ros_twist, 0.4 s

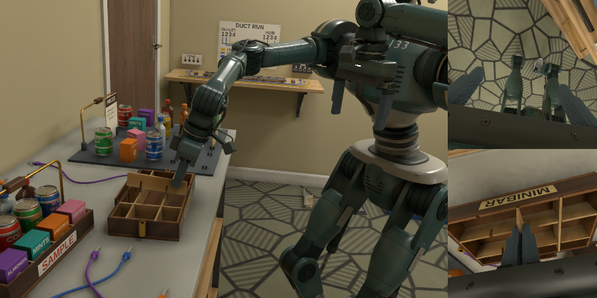R 632 -75 898, 25 -17 -95, 55 83 0, 3. L 321 145 1092, 0 0 -100, 0 -100 0, 110. Base. Camera 984 702 1304, -49 -80 -35, -86 50 6

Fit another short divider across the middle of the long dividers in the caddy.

right_twist: {linear: {x: -0.004, y: 0.003, z: -0.012}, angular: {x: 0.00, y: 0.00, z: 0.00}}
right_gripper: {position: 0.000}
left_twist: {linear: {x: 0.000, y: 0.000, z: 0.000}, angular: {x: 0.00, y: 0.00, z: 0.00}}
left_gripper: {position: 0.110}
cmd_vel: {linear: {x: 0.000, y: 0.000}, angular: {z: 0.000}}
